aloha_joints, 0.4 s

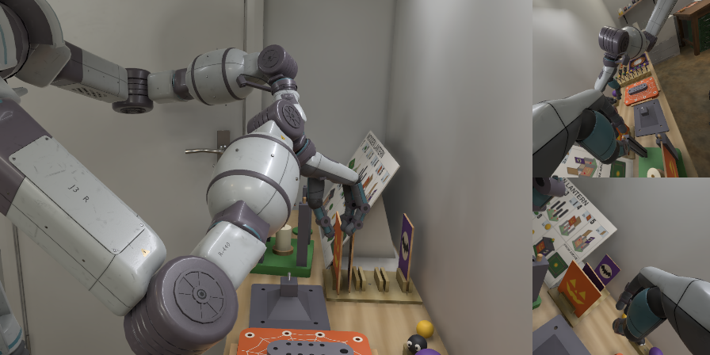R joints 52 21 -54 110 12 -94 48, 669 22 1019, 12 -10 -99, 99 11 11, 18, tips 21 39 153, 30 77 155, 6 77 155. L joints 59 59 -45 103 101 -74 -46, 612 261 1099, 3 -5 -100, -17 98 -5, 16, tips 22 -40 153, 30 -76 155, 6 -76 155. Torso joints 562. Base. Camera 335 -972 1414, 17 95 -27, 98 -17 2
[1.022, 1.025, -0.781, 1.804, 1.760, -1.300, -0.810, 0.13, 0.022, -0.040, 0.153, 0.030, -0.076, 0.155, 0.006, -0.076, 0.155, 0.914, 0.363, -0.939, 1.925, 0.214, -1.642, 0.831, 0.15, 0.021, 0.039, 0.153, 0.030, 0.077, 0.155, 0.006, 0.077, 0.155, 0.562, 0.000, 0.000, 0.000]

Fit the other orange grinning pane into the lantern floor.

[1.107, 0.885, -0.821, 1.657, 1.811, -1.509, -1.058, 0.13, 0.022, -0.039, 0.153, 0.030, -0.076, 0.155, 0.006, -0.076, 0.155, 0.913, 0.363, -0.939, 1.926, 0.215, -1.641, 0.831, 0.15, 0.022, 0.039, 0.154, 0.030, 0.077, 0.155, 0.006, 0.077, 0.155, 0.562, 0.000, 0.000, 0.000]
